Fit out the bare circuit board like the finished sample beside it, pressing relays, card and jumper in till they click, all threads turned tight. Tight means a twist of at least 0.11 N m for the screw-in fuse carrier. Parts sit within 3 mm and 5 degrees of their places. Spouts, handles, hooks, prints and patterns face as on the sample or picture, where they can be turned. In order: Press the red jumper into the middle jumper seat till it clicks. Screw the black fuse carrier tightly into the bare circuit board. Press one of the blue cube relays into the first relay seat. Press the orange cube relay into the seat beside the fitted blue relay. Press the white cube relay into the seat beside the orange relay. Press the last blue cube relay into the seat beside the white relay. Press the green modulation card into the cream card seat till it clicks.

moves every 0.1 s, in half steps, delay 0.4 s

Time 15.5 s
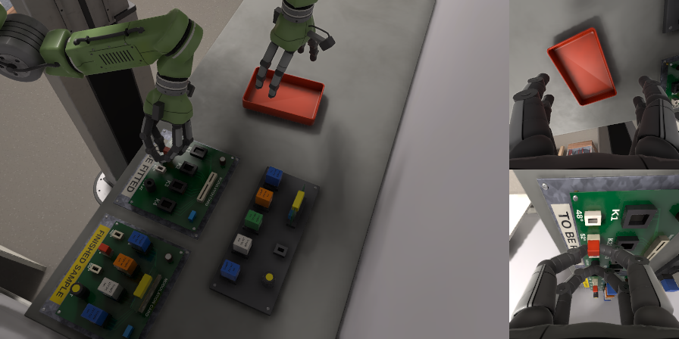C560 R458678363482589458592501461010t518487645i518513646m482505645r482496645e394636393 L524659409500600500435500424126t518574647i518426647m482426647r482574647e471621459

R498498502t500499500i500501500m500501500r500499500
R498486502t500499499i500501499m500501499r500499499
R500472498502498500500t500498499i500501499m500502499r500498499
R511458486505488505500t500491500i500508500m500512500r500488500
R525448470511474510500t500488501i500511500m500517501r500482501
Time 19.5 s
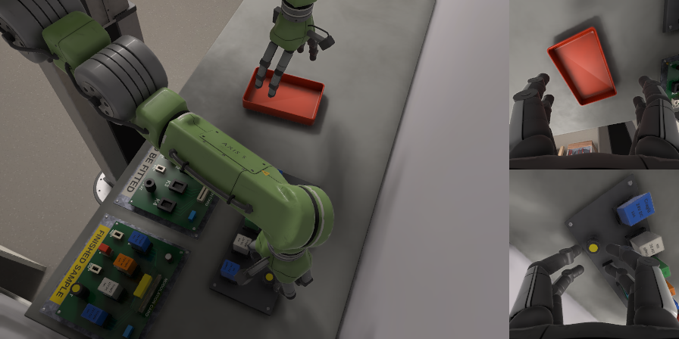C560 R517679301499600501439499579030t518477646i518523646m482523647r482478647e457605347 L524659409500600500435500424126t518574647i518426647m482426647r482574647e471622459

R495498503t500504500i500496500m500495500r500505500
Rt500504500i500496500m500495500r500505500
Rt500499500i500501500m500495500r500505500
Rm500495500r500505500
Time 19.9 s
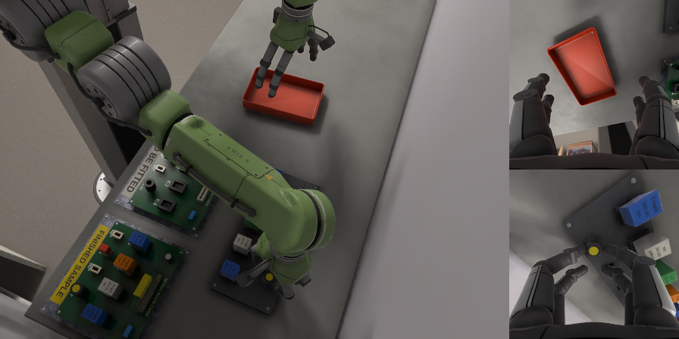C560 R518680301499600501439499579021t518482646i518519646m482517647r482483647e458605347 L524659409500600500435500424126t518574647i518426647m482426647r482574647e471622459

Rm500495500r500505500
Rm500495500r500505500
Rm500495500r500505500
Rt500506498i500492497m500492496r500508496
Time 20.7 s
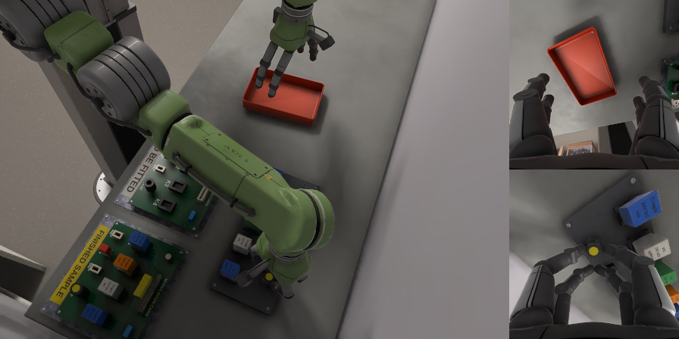C560 R517680301499600501439499579020t518482646i518518646m482507647r482494647e457605347 L524659409500600500435500424126t518574647i518426647m482426647r482574647e471622459

R486450512500494500500m500461469
R470438523500486500500t500530483m500461470
R446440542500474500500
R425450560500462500500
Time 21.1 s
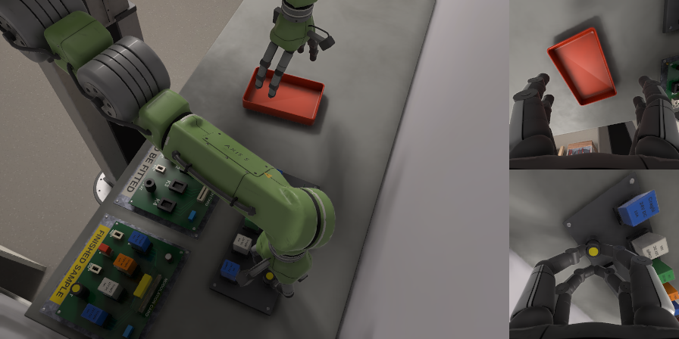C560 R517677301499600501439499579015t518484645i518515645m482504645r482495645e457605347 L524659408500600500435500424126t518574647i518426647m482426647r482574647e471622459

R412464568500456500500
R407474570502454502500
R407484570502452502500
R409490570502452502500
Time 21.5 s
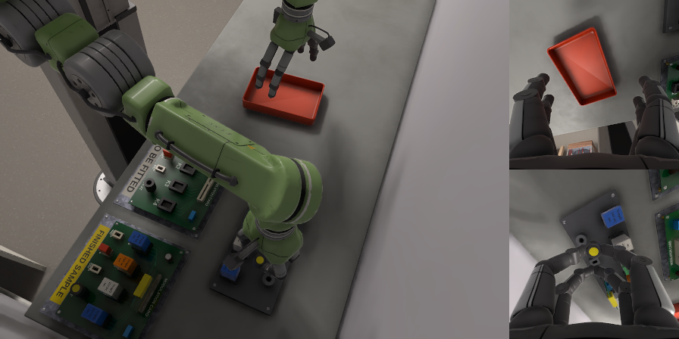C560 R508666308500600500427500568015t518485645i518515645m482504645r482495645e446609356 L524660409500600500435500424126t518574647i518426647m482426647r482574647e471622459

R407496570502452502500e421522560 Le502498498
R405498569502452502500e421530558
R405504569502450502500
R405508569501450504500
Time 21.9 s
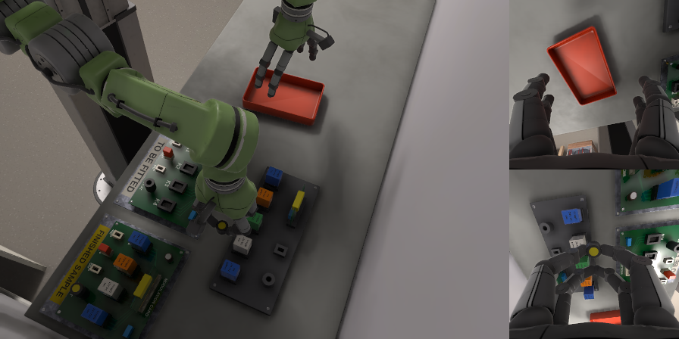C560 R489662323501600499408501540015t518485645i518515645m482504645r482495645e428613369 L524659409500600500435500424126t518574647i518426647m482426647r482574647e471622459

R406512567501452504500
R408518564502454502500e421532560 Le500498500
R417526557502458502500e428530555
R429532549502464502500e439532547 Le500500500
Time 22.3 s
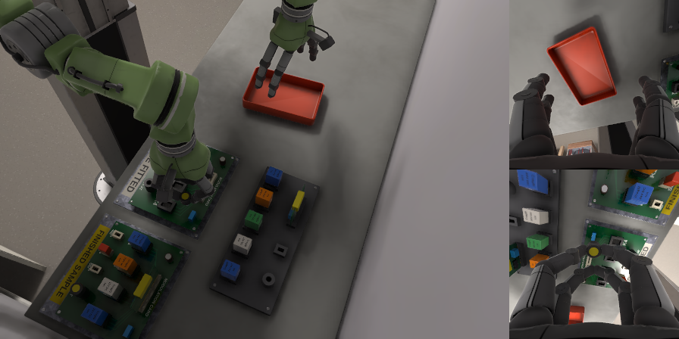C560 R470662337500600499400501506015t518485645i518515645m482504645r482495645e411621382 L524659409500600500435500424126t518574647i518426647m482426647r482574647e471622459

R450534534502474502500
R470528519502486502500
R488520508502494502500
R495510503
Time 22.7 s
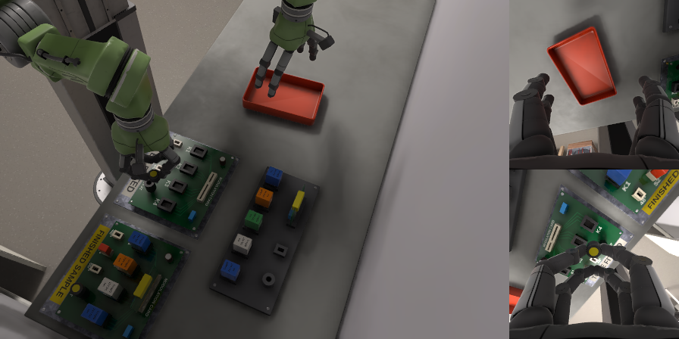C560 R452667350501600499403500475015t518485645i518515645m482504645r482495645e396628394 L524659409500600500435500424126t518574647i518426647m482426647r482574647e471622459

hold
hold
R498500502
hold
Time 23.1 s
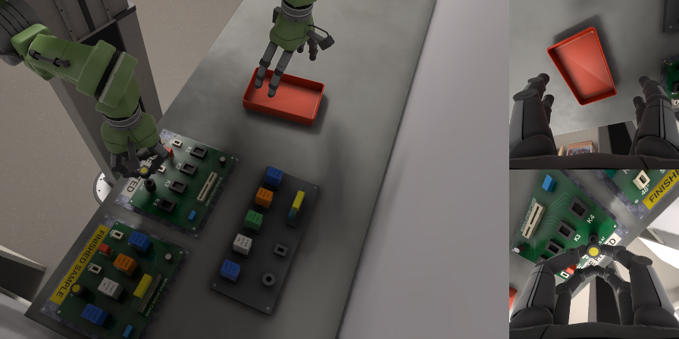C560 R450671351500600500404500470015t518485645i518515645m482504645r482495645e392630397 L524659409500600500435500424126t518574647i518426647m482426647r482574647e471622459

hold
R500506500
R502514498500500498500
R500516498
R500514500
R498518502500500500500
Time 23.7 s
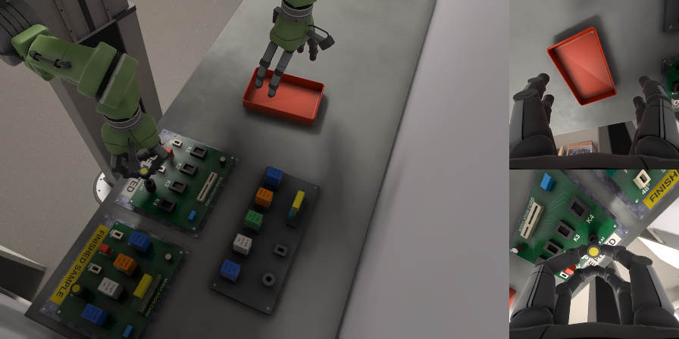C560 R450671351499600500404499470015t518485645i518515645m482504645r482495645e392630397 L524659409500600500435500424126t518574647i518426647m482426647r482574647e471622459

R498524502
R498520502
R500512502500504500500
R504504503500524500500
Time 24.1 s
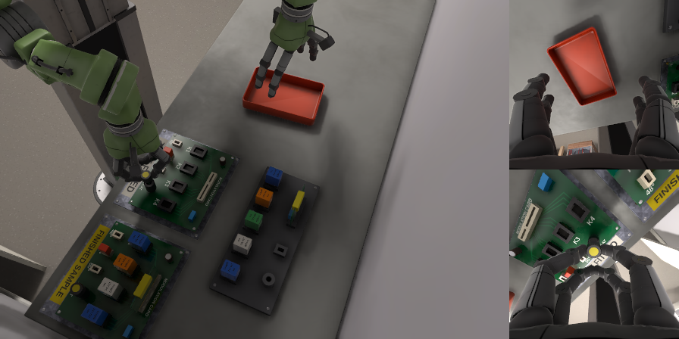C560 R450675351500600500404500470015t518485645i518515645m482504645r482495645e392633397 L524659409500600500435500424126t518574647i518426647m482426647r482574647e471622459

R506502501500550500500
R510502502500578498500
R512502498500598498500
R515502496500608500500e514512490
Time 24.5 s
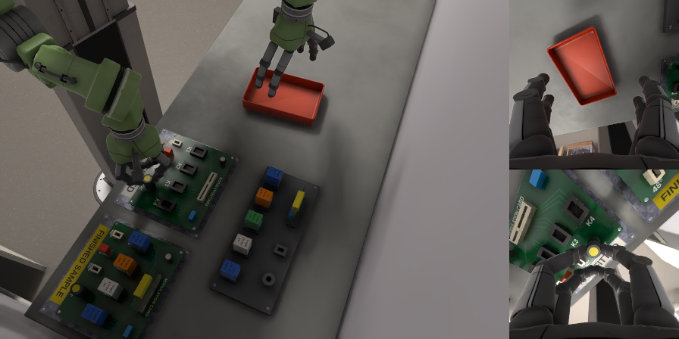C560 R451678351500600500404500473015t518485645i518515645m482504645r482495645e392635397 L524659409500600500435500424126t518574647i518426647m482426647r482574647e471622459

R513502492500612500500e514502490
R512502490500610500500e512500490
R508502487500610498500e512502490
R506502487500610498500e512502492
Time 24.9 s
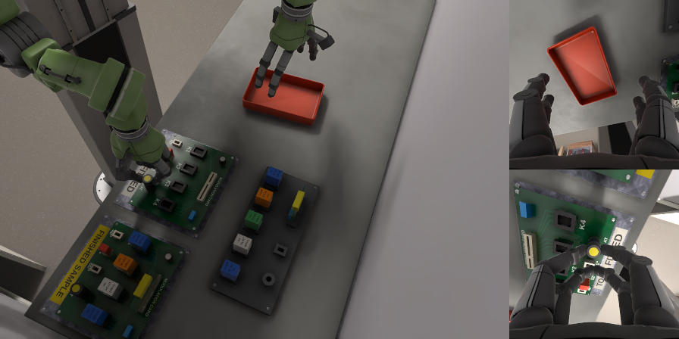C560 R453678351501600500405501531015t518485645i518515645m482504645r482495645e394638395 L524659409500600500435500424126t518574647i518426647m482426647r482574647e471622459

R503502484500612498500e512504492
R499502484500612500500e509504493
R497502483500612500500e507502493
R492502485500610500500e505502497
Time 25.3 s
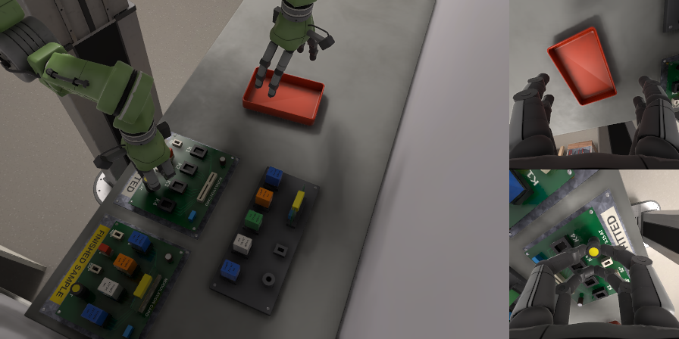C560 R456678348501600499464501593015t518485645i518515645m482504645r482495645e397638393 L524659409500600500435500424126t518574647i518426647m482426647r482574647e471622459

R490502486498610498500e502502498
R486502488498612500500e498502500
R483502491500612500500e498500502
R483502493500612500500e495498503
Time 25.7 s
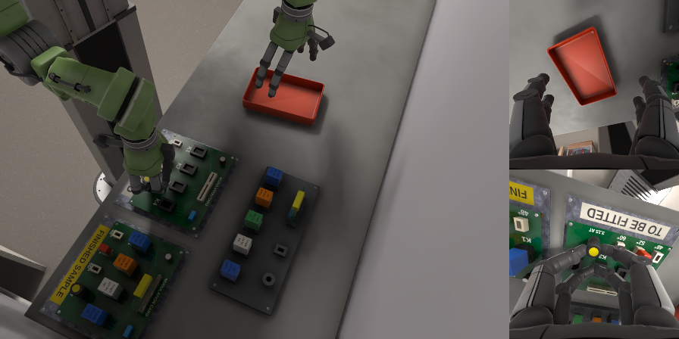C560 R456678345500600499532501595015t518485645i518515645m482504645r482495645e399638392 L524659409500600500435500424126t518574647i518426647m482426647r482574647e471622459

R482502497498610500500e493500507
R480502501498610500500e490500509
R481502503500612498500e490502509
R483502507500612500500e490500511
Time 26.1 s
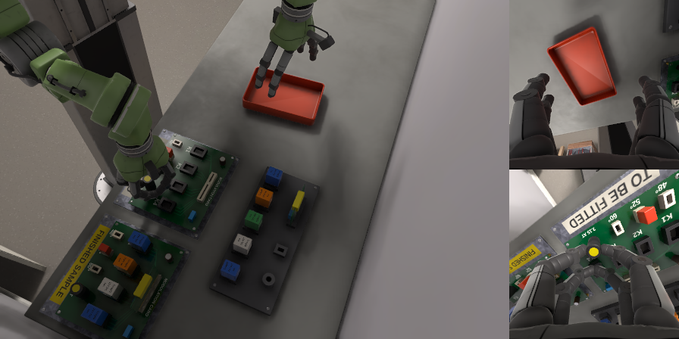C560 R454678342500600499590501544015t518485645i518515645m482504645r482495645e398638392 L524659409500600500435500424126t518574647i518426647m482426647r482574647e471622459

R482502511500612500500e488500510
R486502512500610500500e488502510
R488502514500610500500e490506509
R491502517500612500500
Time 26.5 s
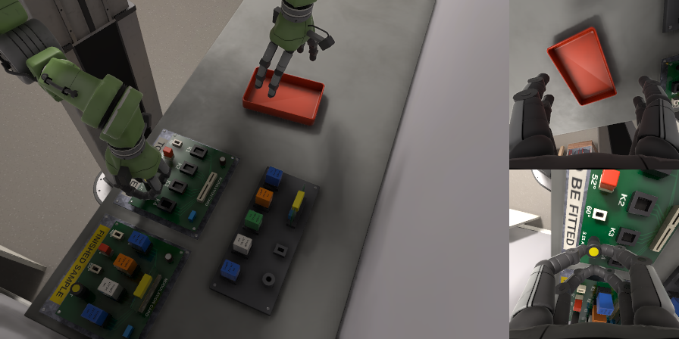C560 R450678342500600499594500467015t518484645i518515645m482504645r482495645e397638393 L524659409500600500435500424126t518574647i518426647m482426647r482574647e471622459

R493502517500604500500
R496502512500568500500
hold
hold
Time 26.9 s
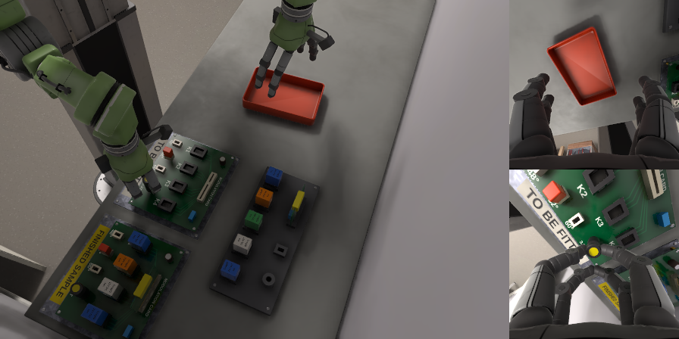C560 R448678345499600500543500410015t518485645i518515645m482504645r482495645e395639395 L524659409500600500435500424126t518574647i518426647m482426647r482574647e471622459

hold
R498500502t500516493i500477490m500478487r500522487
R498498502t500499500i500499500m500499500r500501500
Ri500501500m500501500r500499500
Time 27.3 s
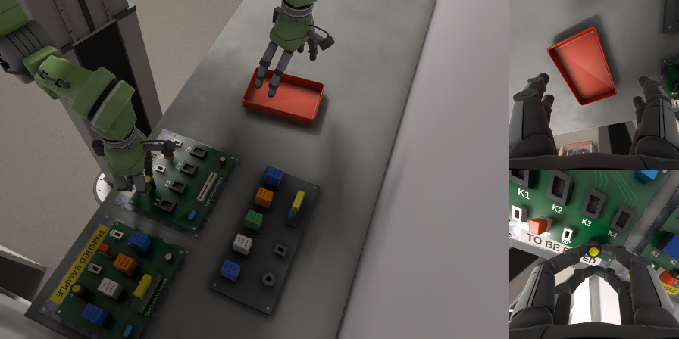C560 R447678346500600500504500400015t518484645i518515645m482504645r482495645e394641396 L524659409500600500435500424126t518574647i518426647m482426647r482574647e471622459

R500502502500496500500t500499500i500501500m500501500r500499500
R498502498500478500500t500499499i500501499m500501499r500499499
R499500494500454500500t500498500i500502500m500502500r500498500
R502500490500430502500t500494500i500506500m500509500r500491500
R506498489500410500500t500495501i500506501m500513501r500487501
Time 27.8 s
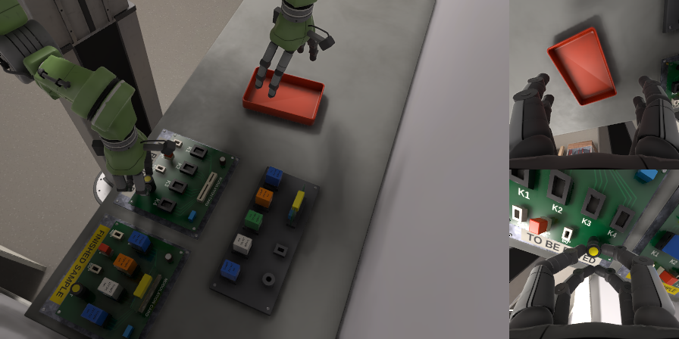C560 R447678346499600500505500400019t519482646i518517645m482507646r482493646e394641396 L524659408500600500435500424126t518574647i518426647m482426647r482574647e471622459

R508498489500402500500t500497501i500504501
R508498491500400500500t500501501i500500501m500507501
R509498493500400500500r500497500
R511498494500400500500e505478497
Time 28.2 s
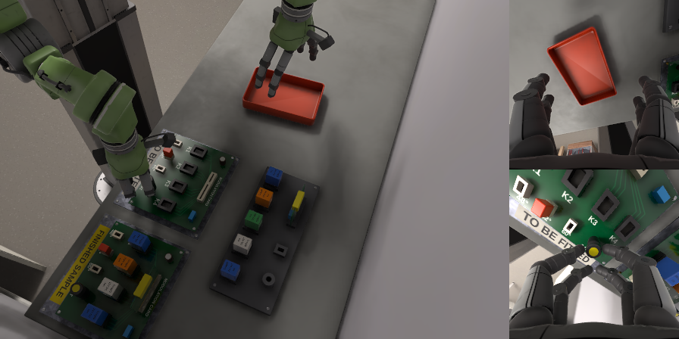C560 R448679344499600500557500418030t519477646i518523646m482516646r482483646e395639395 L524659409500600500435500424126t518574647i518426647m482426647r482574647e471622459

R513498496500400500500i500499500m500501500
R514500500500400500500
R513500504500400500500
R513498504498406500500
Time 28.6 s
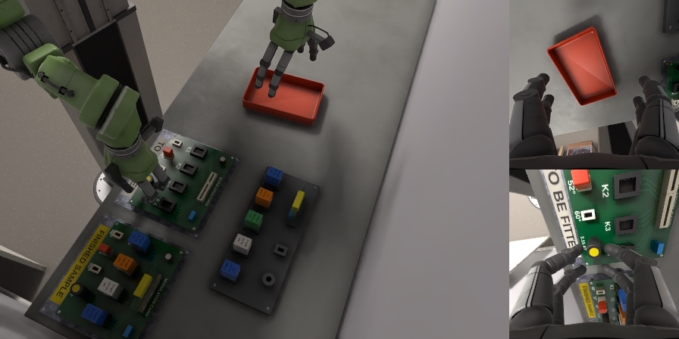C560 R451678342499600499597501476028t519478647i518522646m482521646r482479646e396635394 L524659408500600500435500424126t518574647i518426647m482426647r482574647e471622459

R508498503498440498500
hold
R498498502500496500500
hold
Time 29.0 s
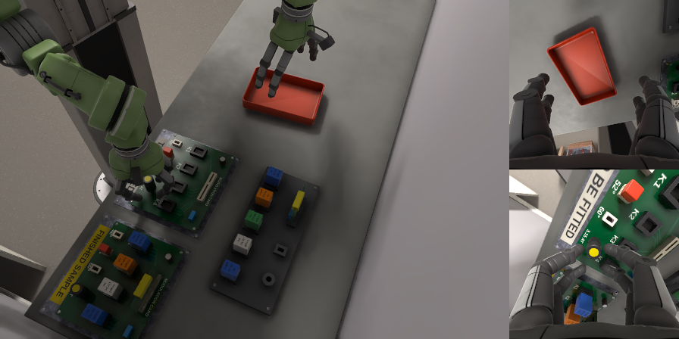C560 R453679342499600499593501537028t519478647i518522646m482521646r482479646e397632393 L524659408500600500435500424126t518574647i518426647m482426647r482574647e471621459

hold
R500500502t500503500i500498500m500498500r500502500
Rt500505500i500496500m500495500r500504500
Rt500505500i500496500r500504500
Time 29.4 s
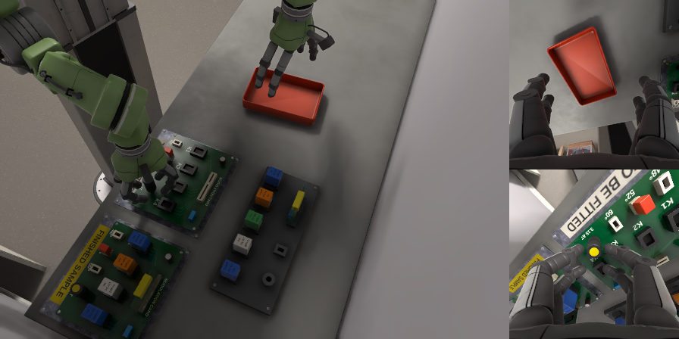C560 R454679342500600498589501546028t519478647i518522646m482521646r482479646e397632393 L524659409500600500435500424126t518574647i518426647m482426647r482574647e471621459

R498498502t500505500i500496500m500495500r500504500
Rt500500499i500496500m500495500r500504500
Rt500499499i500501500m500495500r500504500
Rt500499500m500495500r500504500
R498498502500504500500m500495500r500504500
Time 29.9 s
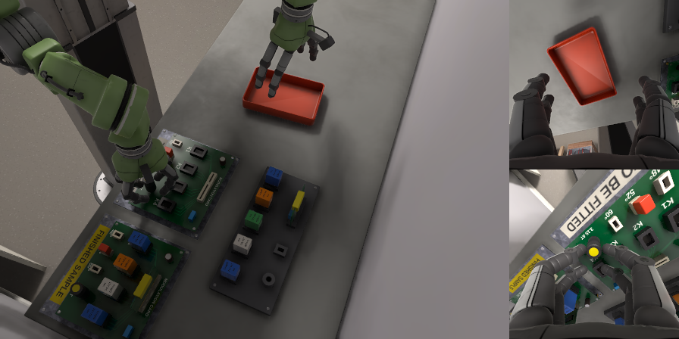C560 R454679342500600498589501546020t519482647i518519646m482517646r482482646e397632393 L524659409500600500435500424126t518574647i518426647m482426647r482574647e471621459

R496498501500520500500m500495500r500504500
R492498499500538500500m500495500r500505500
R488500498500560500500m500495500r500505500e498506502
R486500500500576500500m500496500r500505500e495508503
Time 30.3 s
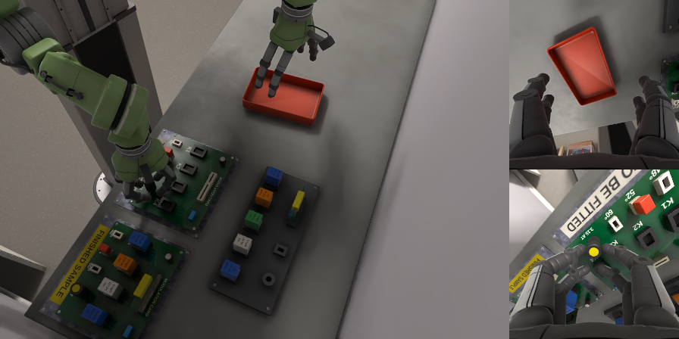C560 R454679342500600498589501546022t519481647i518519647m482512647r482487646e397632393 L524659409500600500435500424126t518574647i518426647m482426647r482574647e471621459

R486498502500584498500t500499500r500505500e495508503
R486498502500584498500t500511496i500486495m500486493r500514493
R487500506500584500500t500503499i500498500m500498499r500503499
R487500506500586500500i500499500m500496499r500504499
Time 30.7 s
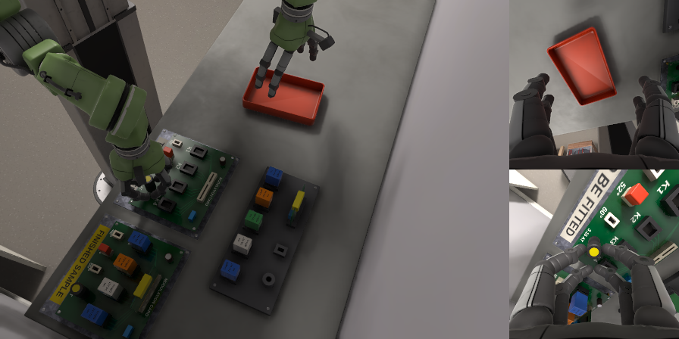C560 R452679342499600499599501515022t519482647i518519647m482506647r482492647e397633393 L524659408500600500435500424126t518574647i518426647m482426647r482574647e471622459

R488500508500586500500t500511496i500484494m500482491r500518491
R488500510500584500500t500521490i500470485m500468480r500531480
R490500511500584500500t500526487i500465480m500463473r500537474
R492500513500584500500t500525487
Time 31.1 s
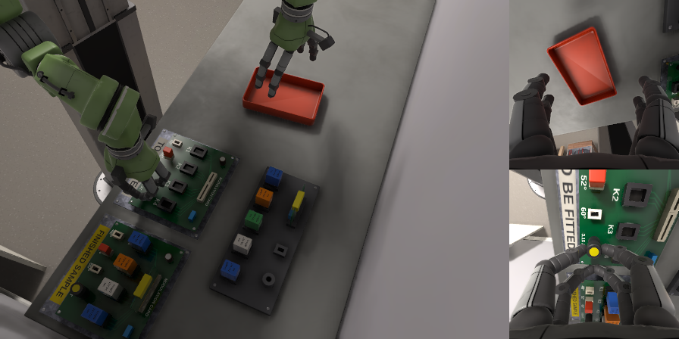C560 R450679343499600499590500456018t518483646i518518646m482506647r482493647e396636394 L524659409500600500435500424126t518574647i518426647m482426647r482574647e471622459

R494498513500584500500
R496498512500580500500
R497498508500552500500
hold
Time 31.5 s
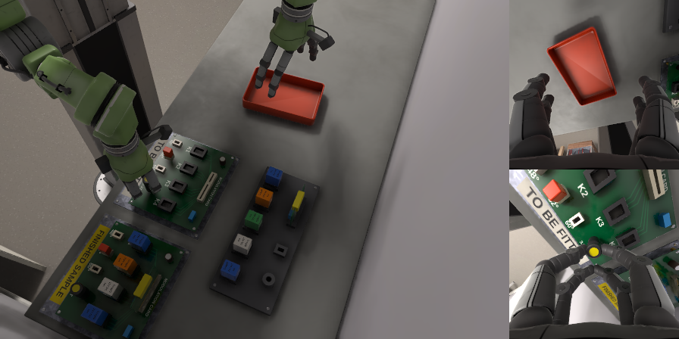C560 R448679345499600500541500409015t518485646i518516645m482504646r482495646e395640395 L524659409500600500435500424126t518574647i518426647m482426647r482574647e471622459

hold
hold
Rt500513494i500481492m500480489r500520489
R498496502t500501500i500499500m500499500r500501500
